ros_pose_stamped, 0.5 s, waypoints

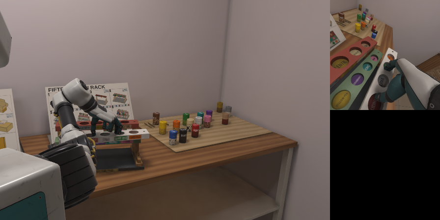R 445 -703 157, 12 -11 -99, -62 -78 1, 71, tips 15 4 125, 24 90 125, 7 91 125, -10 43 56, -22 42 51. Base. Camera -404 144 612, 53 -80 -28, -82 -57 4
pose: {position: {x: 0.4452, y: -0.7031, z: 0.1573}, orientation: {x: 0.941, y: -0.328, z: 0.074, w: 0.030}}
gripper: {position: 0.0713}
thumb: {thumb_x: 0.0145, thumb_y: 0.0041, thumb_z: 0.1246}
index: {index_x: 0.0235, index_y: 0.0902, index_z: 0.1255}
middle: {middle_x: 0.0071, middle_y: 0.0907, middle_z: 0.1254}
ring: {ring_x: -0.0103, ring_y: 0.0431, ring_z: 0.0561}
little: {little_x: -0.0220, little_y: 0.0418, little_z: 0.0509}
base: {forward: 0.0000, left: 0.0000, turn_left: 0.000}

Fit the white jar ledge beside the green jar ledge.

pose: {position: {x: 0.4674, y: -0.6924, z: 0.0965}, orientation: {x: 0.928, y: -0.364, z: 0.078, w: 0.031}}
gripper: {position: 0.0562}
thumb: {thumb_x: 0.0165, thumb_y: 0.0251, thumb_z: 0.1236}
index: {index_x: 0.0269, index_y: 0.0805, index_z: 0.1258}
middle: {middle_x: 0.0032, middle_y: 0.0795, middle_z: 0.1244}
ring: {ring_x: -0.0104, ring_y: 0.0433, ring_z: 0.0560}
little: {little_x: -0.0215, little_y: 0.0414, little_z: 0.0512}
